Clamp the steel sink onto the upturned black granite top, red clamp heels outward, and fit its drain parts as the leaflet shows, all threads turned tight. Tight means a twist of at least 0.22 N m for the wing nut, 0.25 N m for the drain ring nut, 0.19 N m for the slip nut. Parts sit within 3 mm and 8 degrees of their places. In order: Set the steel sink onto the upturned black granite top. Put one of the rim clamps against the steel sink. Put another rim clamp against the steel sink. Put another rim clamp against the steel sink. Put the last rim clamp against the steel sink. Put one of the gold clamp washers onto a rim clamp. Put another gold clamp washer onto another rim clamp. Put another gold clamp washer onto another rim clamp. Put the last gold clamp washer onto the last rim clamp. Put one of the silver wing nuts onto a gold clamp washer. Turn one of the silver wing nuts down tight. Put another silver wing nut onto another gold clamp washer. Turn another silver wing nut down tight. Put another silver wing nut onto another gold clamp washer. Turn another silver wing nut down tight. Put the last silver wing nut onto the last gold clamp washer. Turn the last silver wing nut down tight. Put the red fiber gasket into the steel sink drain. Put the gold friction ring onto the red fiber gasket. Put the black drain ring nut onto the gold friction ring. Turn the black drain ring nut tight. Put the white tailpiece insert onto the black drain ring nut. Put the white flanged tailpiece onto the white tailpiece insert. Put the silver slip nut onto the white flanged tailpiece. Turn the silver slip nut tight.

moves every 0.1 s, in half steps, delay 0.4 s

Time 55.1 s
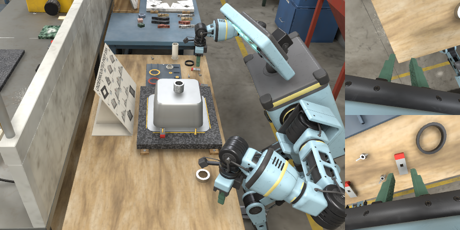C539 R546758689500600500507500600034e623699682 L550726419499600501550500586031e619693390

hold
R494526499
R488548499
R490546501
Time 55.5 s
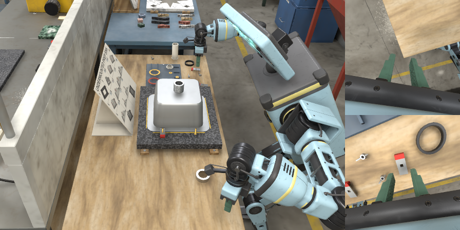C539 R546758689500600500507500600034e623699682 L553725413500600500550500587031e623694390

R496532500
R500518500
R500508500
hold
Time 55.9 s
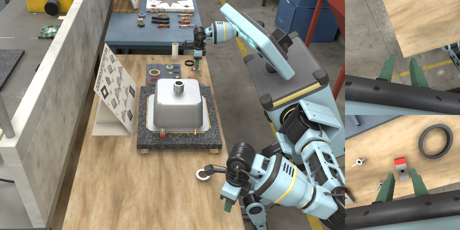C539 R544765689500600500507500600034e621699683 L553725413500600500550500587031e623694390

hold
R500500500500498500466
hold
hold
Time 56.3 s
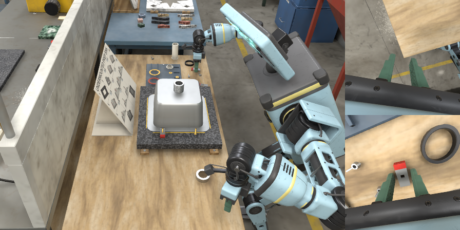C539 R544768689500600500507500600034e620698683 L553725413500600500550500587031e623694390

hold
hold
hold
hold
hold
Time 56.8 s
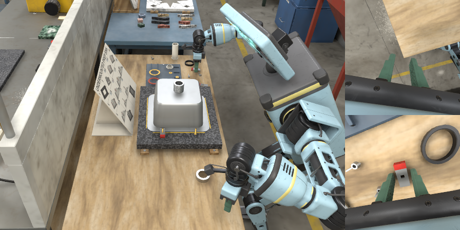C539 R544768689500600500506500600034e620698683 L553725413500600500550500587031e623694390

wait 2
R500486500
R500474496500502500500
R498464480500508500500
R494460458500520500500
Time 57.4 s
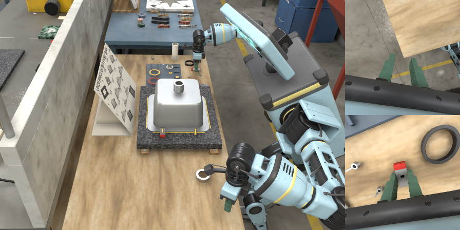C539 R544768689500600500506500600021e620698683 L553725413500600500550500587031e623694390

R487460423500540498500
R483464395500556496500
R482468387498566496500
R482470387498574498500
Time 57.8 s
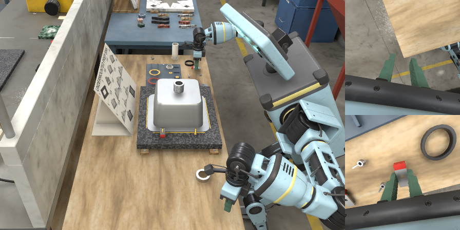C539 R544764687500600500509500600021e621698683 L553725413500600500550500587031e623694390

R482470389498576498500 L500500500
R482472389496578498500
R482472387496578498500
R482470387496576498500e433480486 Le500502500
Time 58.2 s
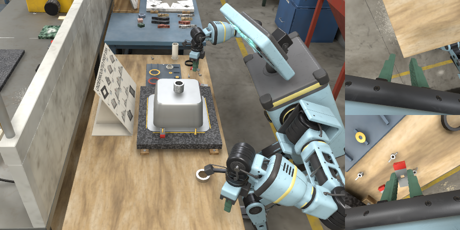C539 R540756667502600499546500589021e616697683 L553725413500600500550500587031e623694390

R480472385496568498500e426474482
R480474385496560500500e424472474
R483486399498544500500
R487494421498524500500
